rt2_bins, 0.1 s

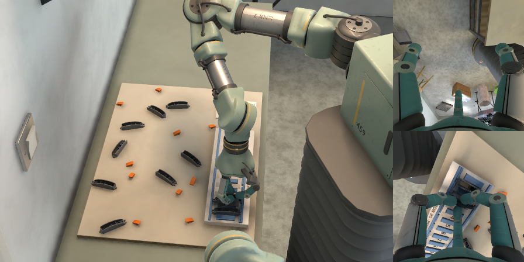R 338 -168 871, 8 21 -97, 90 -43 -1, 13, tips 0 -12 131, 14 5 132, -15 7 133. L 522 292 1106, 0 0 -100, 0 -100 0, 142, tips 0 82 147, 71 -41 147, -71 -41 147. Base. Camera 722 750 2113, -21 -67 -71, -95 31 -1

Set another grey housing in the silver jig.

0 128 128 127 128 127 128 255 128 128 128 128 128 128 128 128 128 128 128 128 128 128 128 0 128 128 128 128 128 128 128 128 128 128 128 128
